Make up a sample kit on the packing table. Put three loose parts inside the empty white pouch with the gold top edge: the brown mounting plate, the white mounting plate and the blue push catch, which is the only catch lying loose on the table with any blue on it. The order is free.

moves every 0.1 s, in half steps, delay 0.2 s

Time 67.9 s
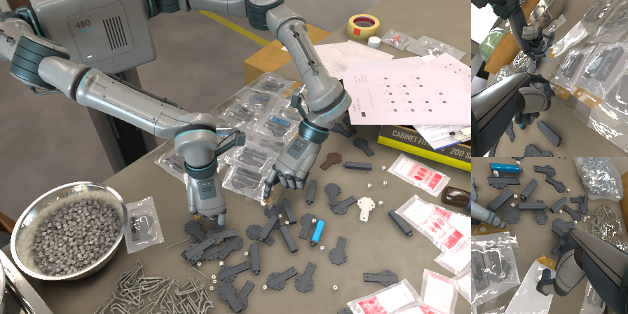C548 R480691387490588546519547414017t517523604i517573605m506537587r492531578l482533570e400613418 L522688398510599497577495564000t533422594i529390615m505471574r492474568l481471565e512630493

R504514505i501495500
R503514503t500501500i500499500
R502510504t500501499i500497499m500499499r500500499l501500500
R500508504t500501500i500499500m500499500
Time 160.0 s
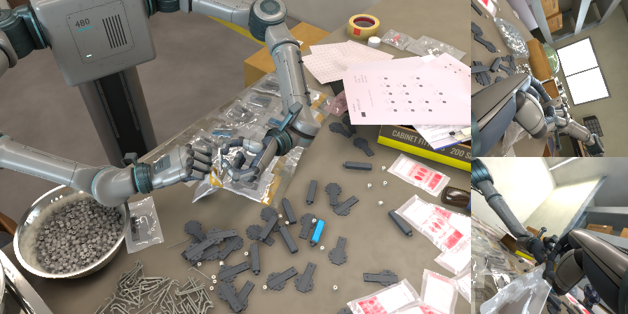C548 R481671397580558517556418512000t517540604i520551602m507532570r492529564l483531556e351634400 L484655392404472494500477597000t518465604i519440605m507468570r492472564l483469557e514644502

L534490502
L529492500
L515496500
L504498498
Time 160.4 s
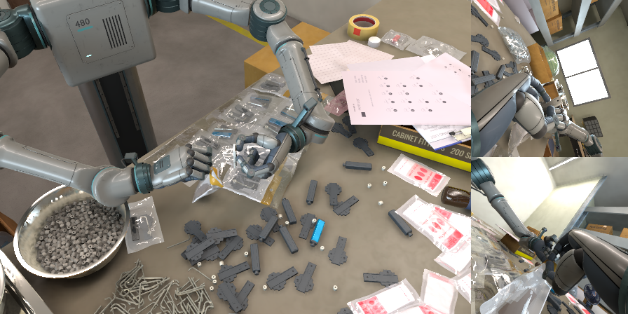C548 R481671397580558517556418512000t517540604i520551602m507532570r492529564l483531556e351634400 L492653392404473494500477597000t518465604i519440605m507468570r492472564l483470557e514643500

hold
hold
L501500502503494501500
L501500502505488502500
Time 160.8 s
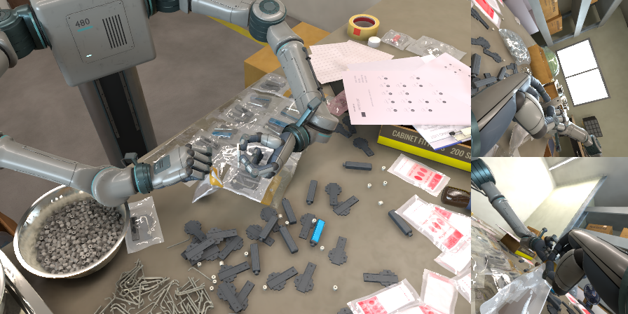C548 R481671397580558517556418512000t517540604i520551602m507532570r492529564l483531556e351634400 L493652392404472494500477597000t518465604i519440605m507468570r492472564l483470557e513642499

L498500501509480505500
L496502500511474506500
L492504497514470507500
L490506492514468507500
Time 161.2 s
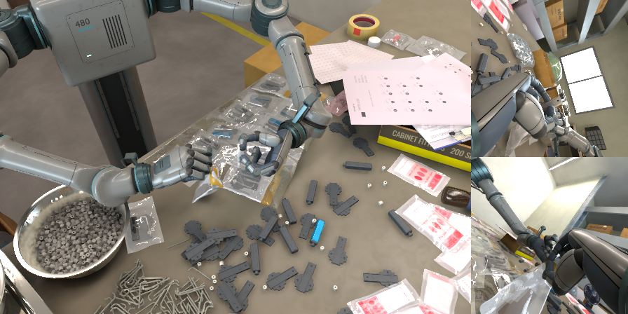C548 R481671397580558517556418512000t517540604i520551602m507532570r492529564l483531556e351634400 L493652391406471482490472596000t518465604i519440605m507468570r492472564l483470557e515641505

L489506490514466507500
L491506489514468507500
L490504487514468507500
L488504488514468507500
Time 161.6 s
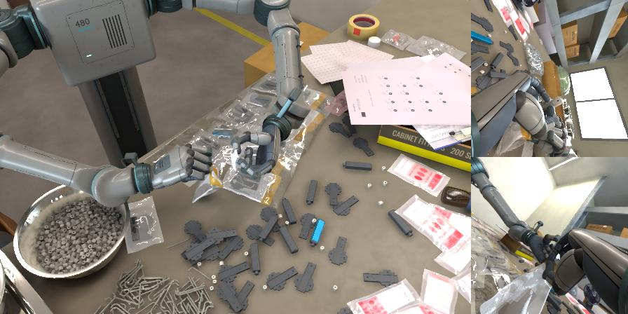C548 R481671397580558517556418512000t517540604i520551602m507532570r492529564l483531556e351634400 L491653389415469457470462587000t518465604i519440605m507468570r492472564l483470557e517640514

L488506488514470507500
L488506488511474506500
L491504491509482505500
L495502494505490502500
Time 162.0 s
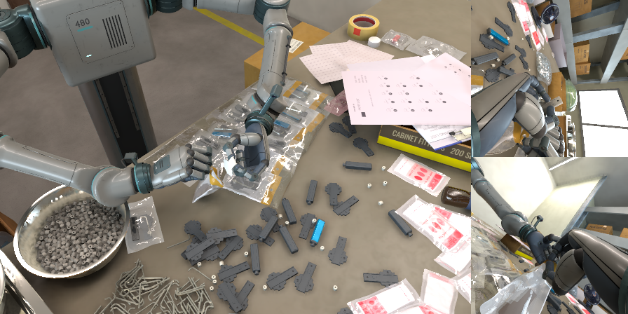C548 R481671397580558517556418512000t517540604i520551602m507532570r492529564l483531556e351634400 L489654385429471436454452574000t518465604i519440605m507468570r492472564l483470557e517643519

L498500496
hold
hold
R501500502 L509500505
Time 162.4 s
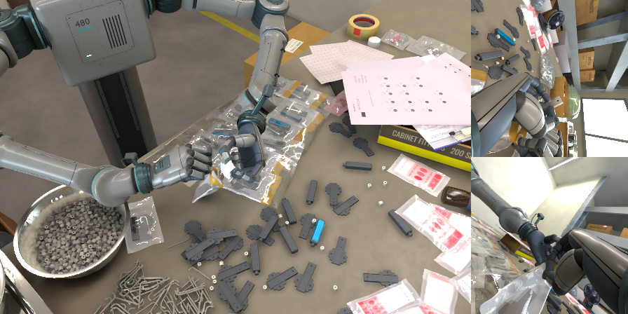C548 R481671397580558517556418512000t517540604i520551602m507532570r492529564l483531556e351634400 L488655384433472431449449569000t518465604i519440605m507468570r492472564l483470557e516648520

R503502503 L516500510
R508502507e506492499 L522500514
R509504511e513492499 L526500519
R510504513 L529500520
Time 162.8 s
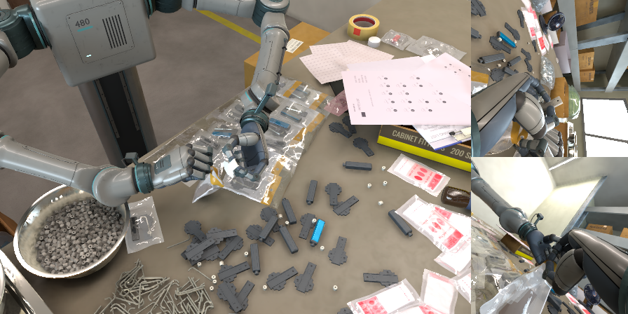C548 R481672397580558517556418512000t517540604i520551602m507532570r492529564l483531556e351634400 L490655385433472431449449569000t518465604i519440605m507468570r492472564l483470557e516647521

R510504513 L528500518
R509504511 L518502511
R508502507 L510500507
R504500505 L503500503
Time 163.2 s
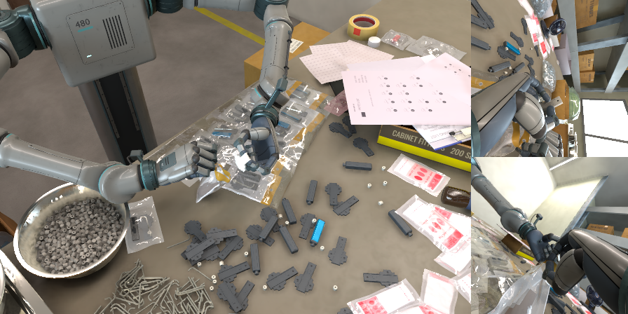C548 R483672400580558517556418512000t517540604i520551602m507532570r492529564l483531556e354634400 L496655389433472431449449569000t518465604i519440605m507468570r492472564l483470557e517642525

hold
R500500500
hold
L498500501501500502500
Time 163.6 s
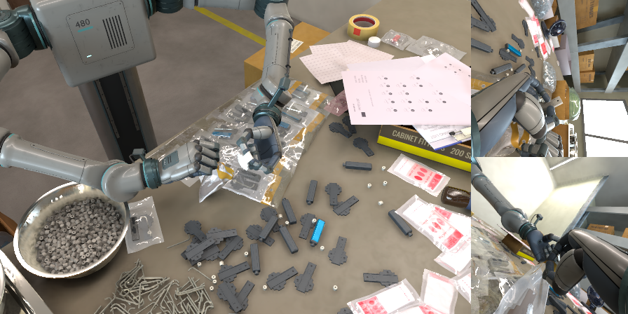C548 R484672401580558517556418512000t517540604i520551602m507532570r492529564l483531556e354634400 L497655390433472431450449569000t518465604i519440605m507468570r492472564l483470557e518642525

L495502502502496504500
L492504506502490504500
L488506508502486505500
L485508511503484507500
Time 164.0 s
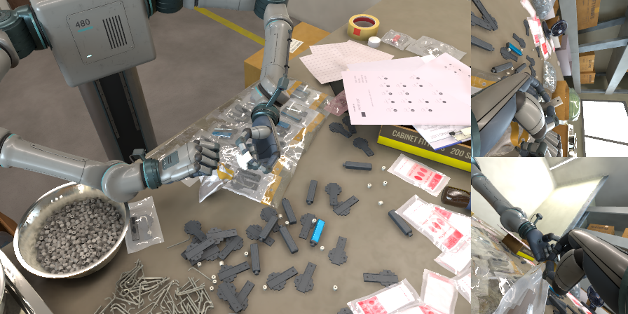C548 R484673401580558517556418512000t517540604i520551602m507532570r492529564l483531556e354634400 L496655390435471429449447568000t518465604i519440605m507468570r492472564l483470557e517643526

L484508514503480507500e471576522
L485508516504476509500t500495497e469568519
L486508513502476510500e471558513
L483510512502478510500e473550508
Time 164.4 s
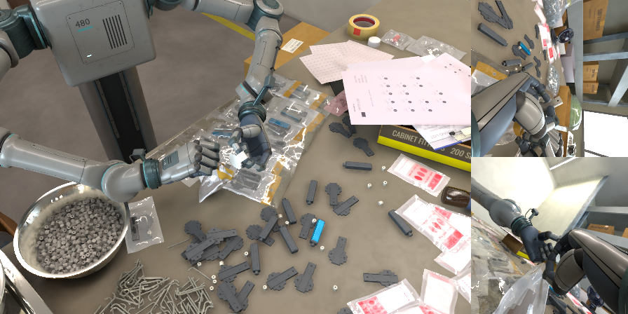C548 R484672401580558517556418512000t517540604i520551602m507532570r492529564l483531556e354634400 L494657393447471420443443559000t518465604i519440605m507468570r492472564l483470557e513657531

L484512509503482507500e479536503
L485514507502486505500e485524500
L488512503e491514500
L494510501e497504499
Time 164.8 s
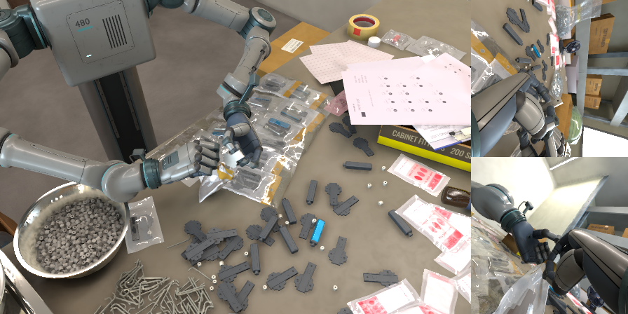C548 R484673401580558517556418512000t517540604i520551602m507532570r492529564l483531556e354634400 L491659395462470413439438548000t518465605i519440605m507468570r492472564l483470557e508667533

L496506500e501500497
L497502499e502498499
hold
hold
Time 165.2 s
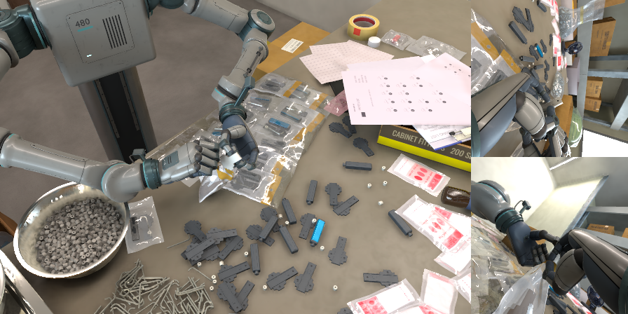C548 R484673401580558517556418512000t517540604i520551602m507532570r492529564l483531556e354634400 L490661395464470412438437547000t518465605i519440605m507468570r492472564l483470557e507669533

L500502500498498501500
L502506499496496502500
L499512498495492504500e486522498
L499516498495492502500e486522498
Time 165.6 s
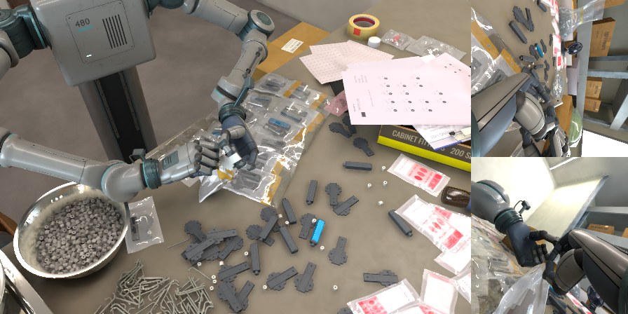C548 R484672401580558517556418512000t517540604i520551602m507532570r492529564l483531556e354634400 L490661395464469412438437547000t518465605i519440605m507468570r492472564l483470557e506669533

L499516498493494499500e484522499
L500514500491496495500
L500512500491498495500
L500510500
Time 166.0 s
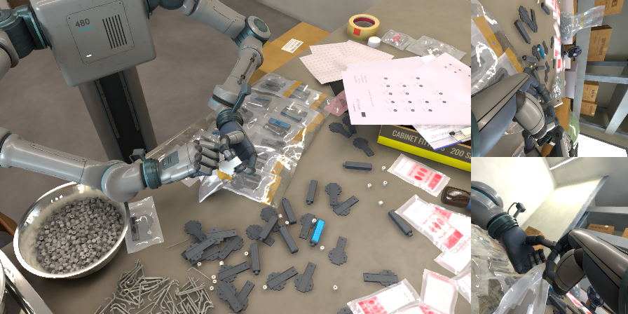C548 R484672401580558517556418512000t517540604i520551602m507532570r492529564l483531556e354634400 L490664395469464412436439547000t518465605i519440605m507468570r492472564l483470557e503674532

hold
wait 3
L500500500499500498500
hold
hold
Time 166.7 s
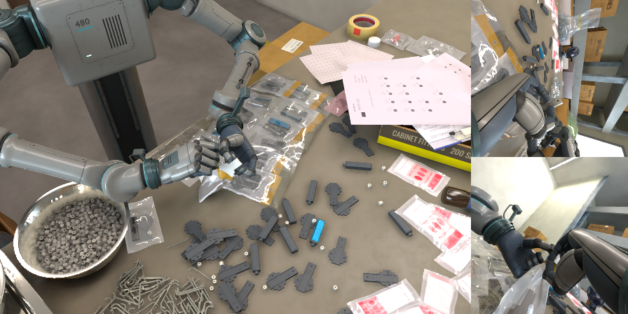C548 R484672401580558517556418512000t517540604i520551602m507532570r492529564l483531556e354634400 L490666395469462413435442548000t518465605i519440605m507468570r492472564l483470557e500677533

hold
hold
hold
hold
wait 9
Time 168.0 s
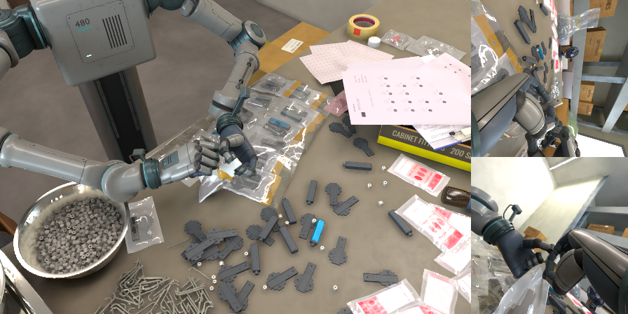C548 R484672401580558517556418512000t517540604i520551602m507532570r492529564l483531556e354634400 L490666395469462413434442549000t518465605i519440605m507468570r492472564l483470557e500678533

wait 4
Le508492498
Le523474496
L500498500e531462495
Le532456492
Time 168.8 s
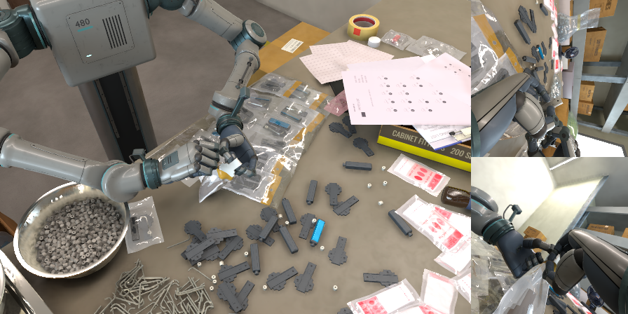C548 R484672401580558517556418512000t517540604i520551602m507532570r492529564l483531556e354634400 L490666395469462413434442549000t518465605i519440605m507468570r492472564l483470557e502675532

Le531456490
L502500499e531456490
L503500501e523464492
R500500500 Le511480495
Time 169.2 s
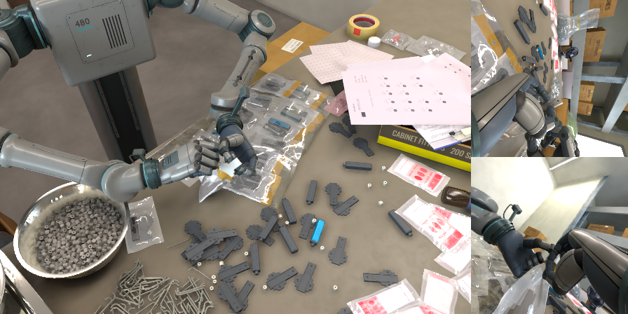C548 R484673401580558517556418512000t517540604i520551602m507532570r492529564l483531556e354634400 L490666395469462413434442549000t518465605i519440605m507468570r492472564l483470557e507668531

hold
hold
hold
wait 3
L498506501499500498500
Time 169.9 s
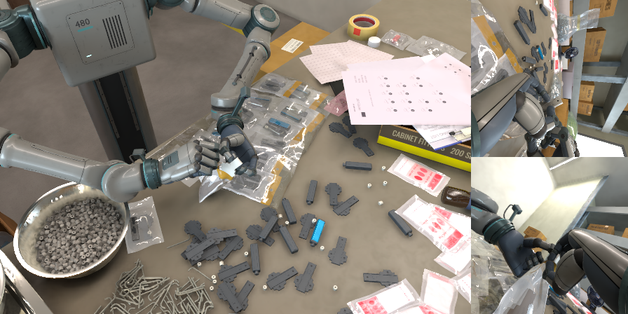C548 R484673401580558517556418512000t517540604i520551602m507532570r492529564l483531556e354634400 L490666395469462413434442549000t518465605i519440605m507468570r492472564l483470557e510663530

L498510501500502496500
L498510501502506495500
L498510501502506495500
L498506501503504497500
